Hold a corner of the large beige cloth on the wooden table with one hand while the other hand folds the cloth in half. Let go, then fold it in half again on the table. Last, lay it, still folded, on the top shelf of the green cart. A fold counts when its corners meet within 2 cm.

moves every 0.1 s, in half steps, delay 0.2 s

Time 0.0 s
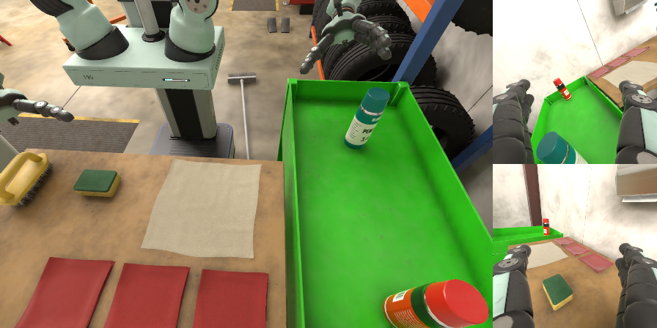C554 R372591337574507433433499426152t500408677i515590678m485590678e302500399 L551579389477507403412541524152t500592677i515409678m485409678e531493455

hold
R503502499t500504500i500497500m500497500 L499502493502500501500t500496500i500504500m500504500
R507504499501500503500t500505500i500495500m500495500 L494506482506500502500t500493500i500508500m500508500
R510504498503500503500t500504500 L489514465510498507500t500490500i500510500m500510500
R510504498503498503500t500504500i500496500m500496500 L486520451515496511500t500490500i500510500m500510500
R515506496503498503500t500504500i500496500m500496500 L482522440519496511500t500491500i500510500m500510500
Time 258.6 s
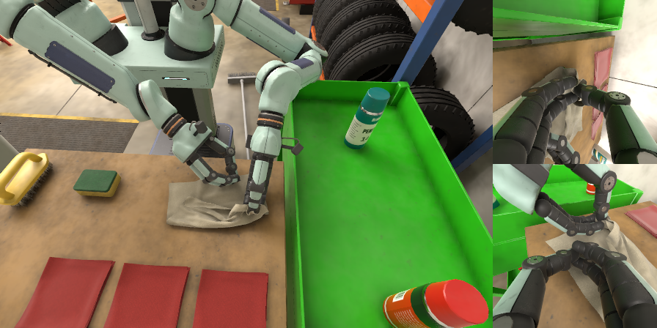C554 R482630337571557459451500413000t500497674i515504677m485504676e371527374 L496626316480564426494424436000t500510676i515493677m485494678e546609444

hold
hold
hold
hold
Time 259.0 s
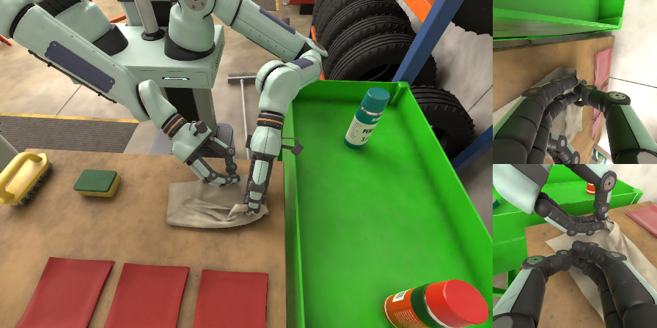C554 R482630337571557459451500413000t500497674i515504677m485504676e371527374 L496626316480564426494424436000t500510676i515493677m485494678e546609444

hold
hold
hold
hold
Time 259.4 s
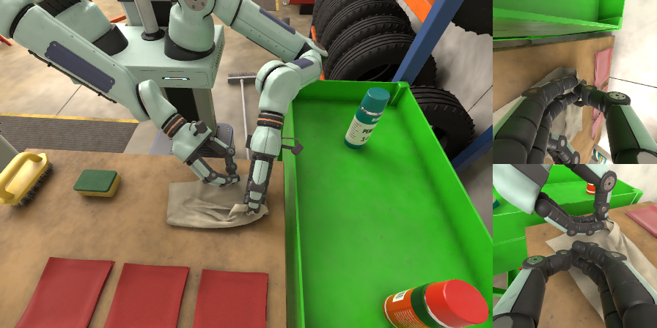C554 R482630337571557459451500413000t500497674i515504677m485504676e371527374 L496626316480564426494424436000t500510676i515493677m485494678e546609444

hold
hold
hold
hold
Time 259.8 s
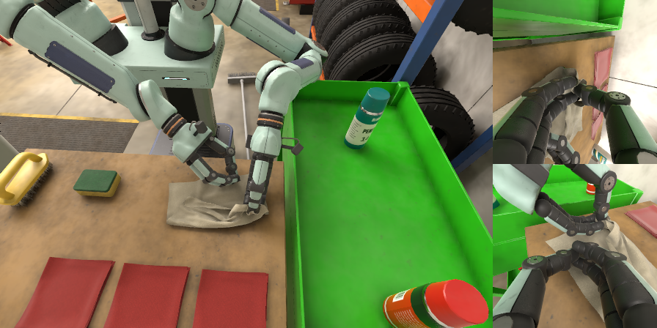C554 R482630337571557459451500413000t500497674i515504677m485504676e371527374 L496626316480564426494424436000t500510676i515493677m485494678e546609444

hold
hold
hold
hold
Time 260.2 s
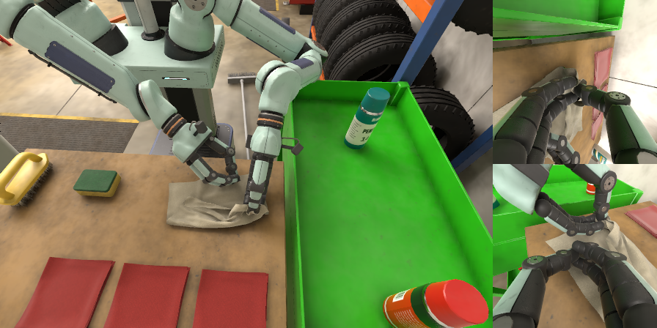C554 R482630337571557459451500413000t500497674i515504677m485504676e371527374 L496626316480564426494424436000t500510676i515493677m485494678e546609444

hold
hold
hold
hold
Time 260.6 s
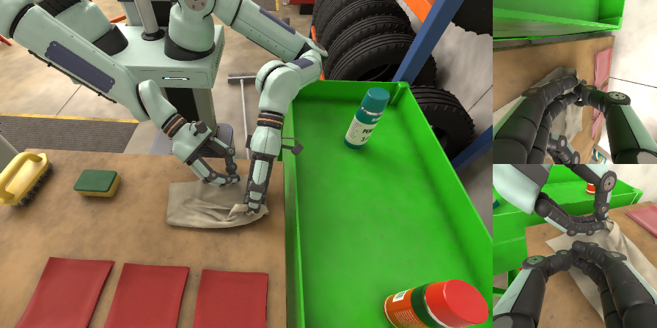C554 R482630337571557459451500413000t500497674i515504677m485504676e371527374 L496626316480564426494424436000t500510676i515493677m485494678e546609444

hold
hold
hold
hold
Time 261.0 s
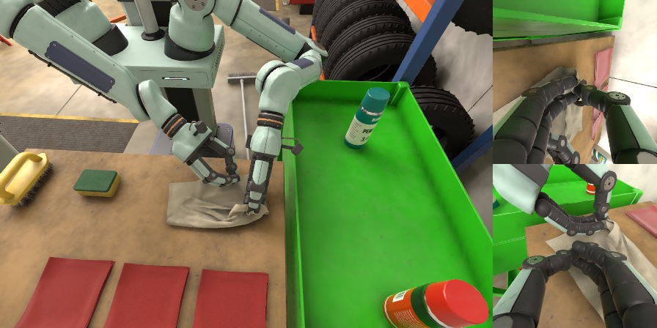C554 R482630337571557459451500413000t500497674i515504677m485504676e371527374 L496626316480564426494424436000t500510676i515493677m485494678e546609444

hold
hold
hold
hold
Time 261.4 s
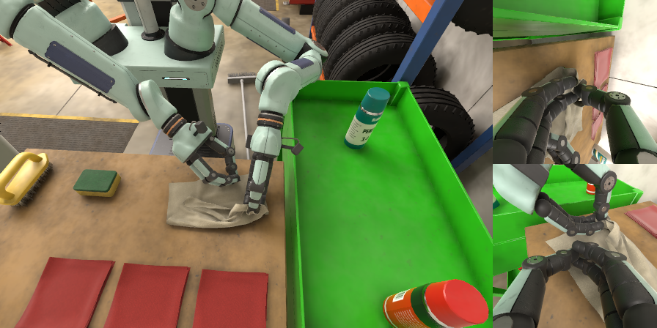C554 R482630337571557459451500413000t500497674i515504677m485504676e371527374 L496626316480564426494424436000t500510676i515493677m485494678e546609444

hold
hold
hold
hold
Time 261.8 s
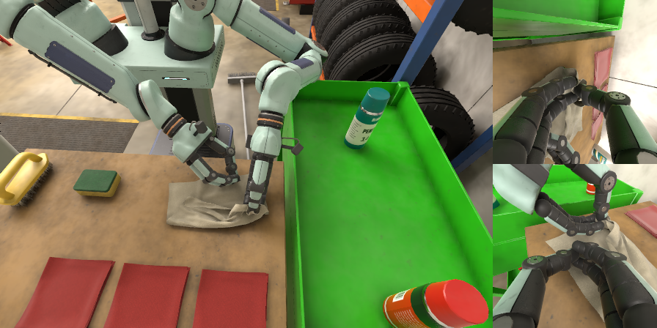C554 R482630337571557459451500413000t500497674i515504677m485504676e371527374 L496626316480564426494424436000t500510676i515493677m485494678e546609444

hold
L501500503504500500500
L502500505510498498500
L501500507517498496500
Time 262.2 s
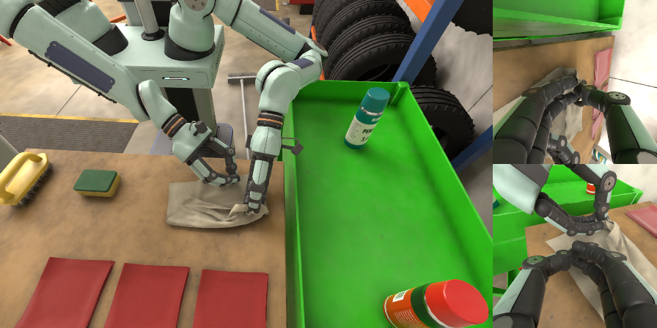C554 R482630337571557459451500413000t500497673i515504677m485504676e371527374 L496626316480564426494424435000t500510676i515493677m485494678e546609444

L502500510523496497500e521440466
L503500512526496496500e520434463
L503502512524498495500
L502504512521498496500
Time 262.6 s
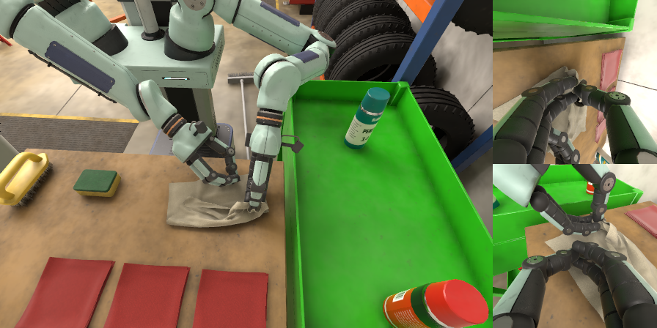C554 R482630337571557459451500413000t500497673i515504677m485504676e371527374 L497627319483574435494433426000t500510676i515493678m485494678e549601440

L501504513519498495500
L500504515517498496500
L501504513515498496500e504466480
L501506513514500497500
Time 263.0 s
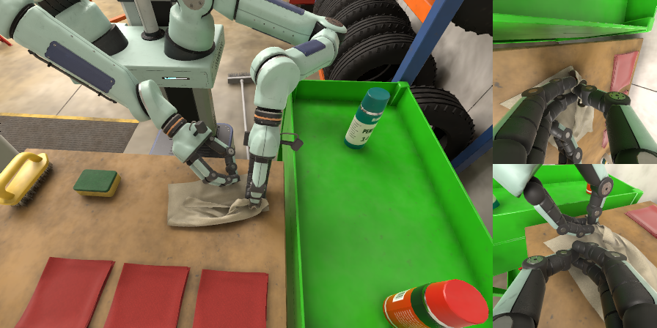C554 R482630337571557459451500413000t500497673i515504677m485504676e371527374 L497628322486583446493445417000t500509676i515493678m485494678e552588434

L501506513512500498500
L498506514510500498500
L499504513510500498500
L498504510507500499500
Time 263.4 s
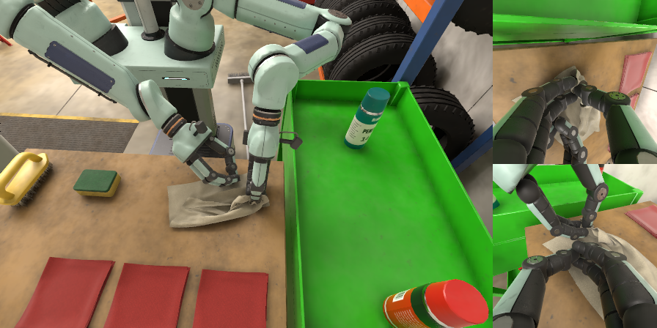C554 R482630337571557459451500413000t500497673i515504677m485504676e371527374 L497629325488587453493452413000t500509676i515493678m485494678e553582431

hold
L498502504502500501500
hold
hold
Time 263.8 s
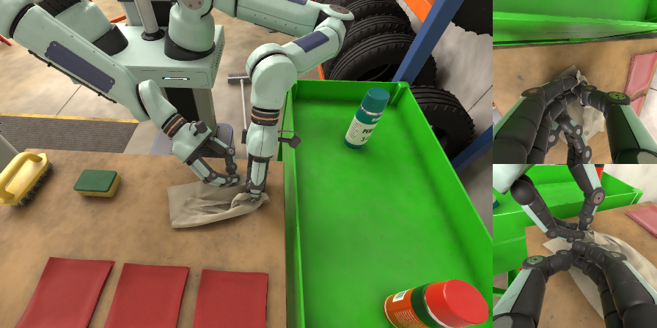C554 R482630337571557459451500413000t500497673i515504677m485504676e371527374 L497630327489590457493456410000t500509676i515493678m485494678e553579430

hold
hold
hold
hold
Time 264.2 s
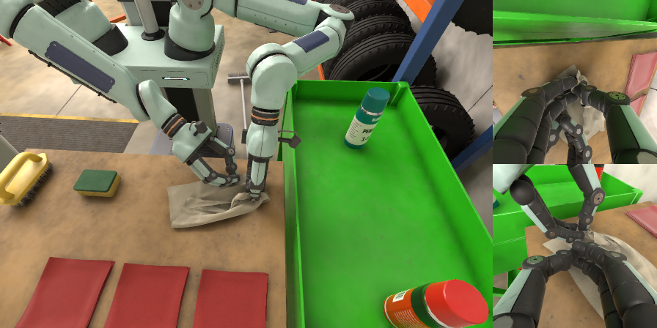C554 R482630337571557459451500413000t500497673i515504677m485504676e371527374 L497630327489590457493457410000t500509676i515493678m485494678e554579430

hold
hold
hold
hold
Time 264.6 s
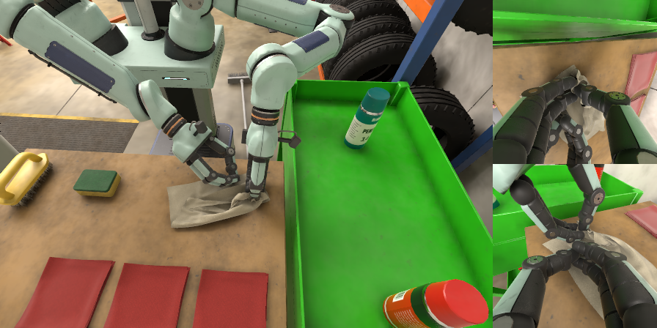C554 R482630337571557459451500413000t500497673i515504677m485504676e371527374 L497630327489590457493456410000t500509676i515493678m485494678e554579430

hold
hold
hold
hold
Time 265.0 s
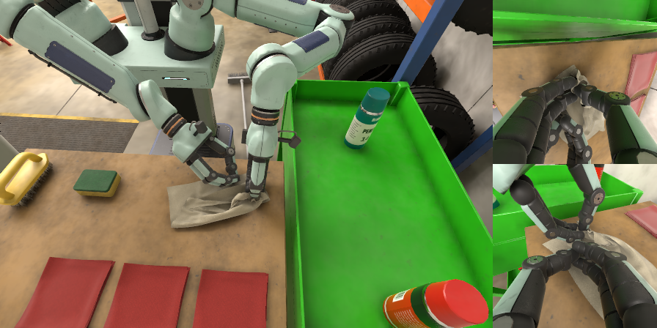C554 R482630337571557459451500413000t500497673i515504677m485504676e371527374 L497630327489590457493456410000t500509676i515493678m485494678e554579430

hold
hold
hold
hold
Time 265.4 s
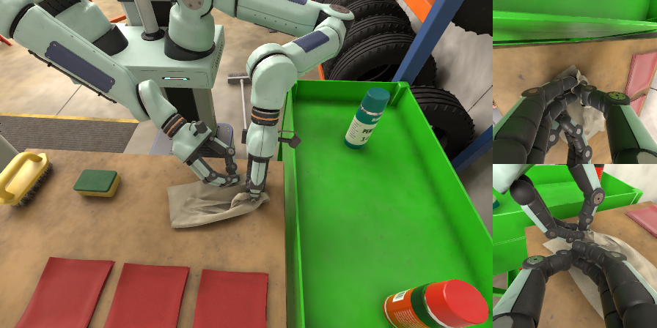C554 R482630337571557459451500413000t500497673i515504677m485504676e371527374 L497630327489590457493456410000t500509676i515493678m485494678e554579430

hold
hold
hold
hold
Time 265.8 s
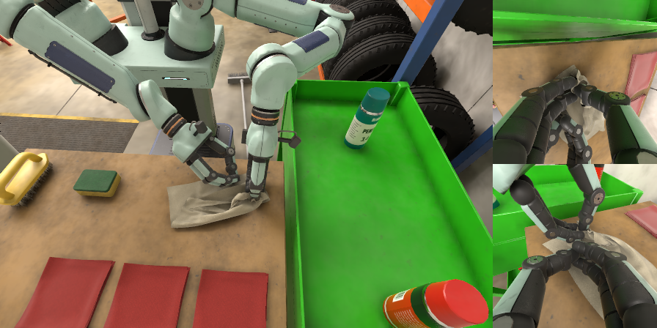C554 R482630337571557459451500413000t500497673i515504677m485504676e371527374 L497630327489590457493456410000t500509676i515493678m485494678e554579430

hold
hold
hold
hold
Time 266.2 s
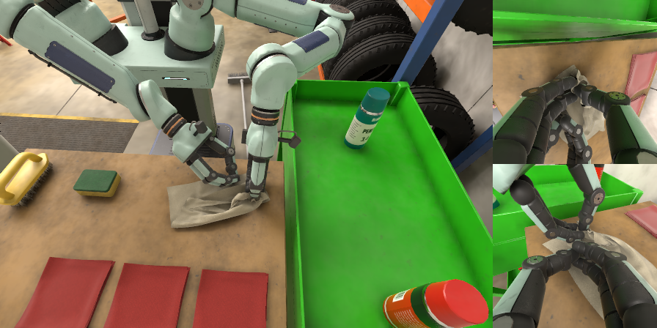C554 R482630337571557459451500413000t500497673i515504677m485504676e371527374 L497630327489590457493456410000t500509676i515493678m485494678e554579430

hold
hold
hold
hold
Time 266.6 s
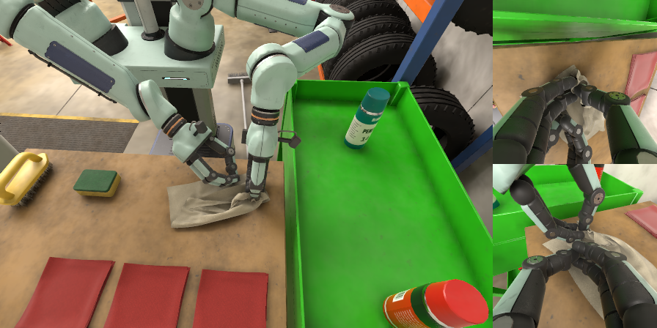C554 R482630337571557459451500413000t500497673i515504677m485504676e371527374 L497630327489590457493456410000t500509676i515493678m485494678e554579430

hold
hold
hold
hold
